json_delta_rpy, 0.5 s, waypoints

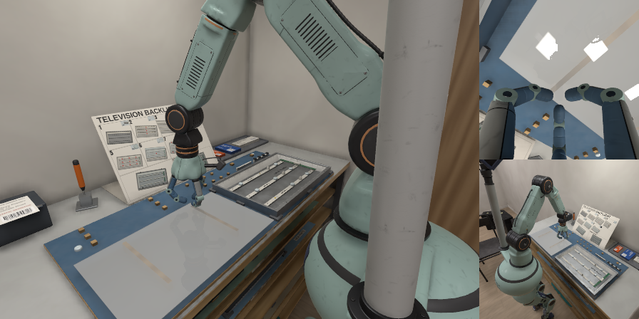R 416 92 50, 0 -1 -100, -25 97 -1, 21, tips 0 -19 132, 16 9 133, -16 9 132. Base. Camera -83 498 440, 58 -73 -37, -78 -62 1

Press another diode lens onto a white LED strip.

{"arm": {"position": {"x": 62.3, "y": 177.7, "z": -0.5}, "rotation": {"roll": 0.4, "pitch": -0.1, "yaw": 0.0}, "thumb": {"thumb_x": 0.0, "thumb_y": 0.5, "thumb_z": 0.0}, "index": {"index_x": -0.2, "index_y": -0.2, "index_z": 0.0}, "middle": {"middle_x": 0.6, "middle_y": -0.7, "middle_z": 0.0}}, "base": {"forward": 0.0, "left": -0.2, "turn_left": 0.0}}
